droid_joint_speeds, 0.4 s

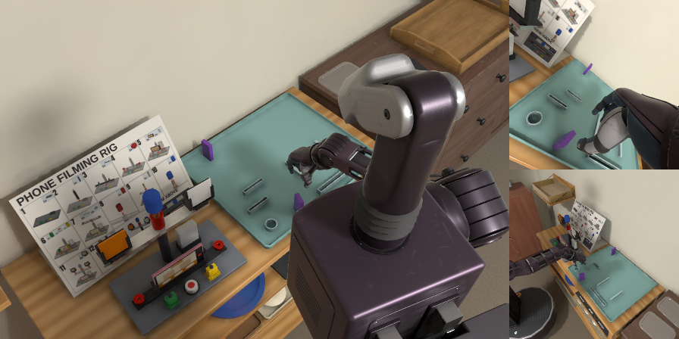R joints 26 30 -38 79 30 -49 15, 544 -168 168, 0 1 -100, 97 25 0, 30, tips 13 9 105, 13 67 105, 5 36 62, -8 34 55, -18 33 50. Torso joints 877. Base. Camera -200 250 1184, 61 -24 -76, -38 -93 -1

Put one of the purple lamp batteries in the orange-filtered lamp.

[-0.10, -0.33, 0.16, -0.50, -0.61, 0.22, 0.50, 0.61, 0.000, -0.003, 0.000, -0.001, 0.005, 0.000, 0.000, 0.000, 0.000, 0.000, 0.000, 0.000, 0.000, 0.000, 0.000, 0.000, 0.000, 0.000, 0.000]
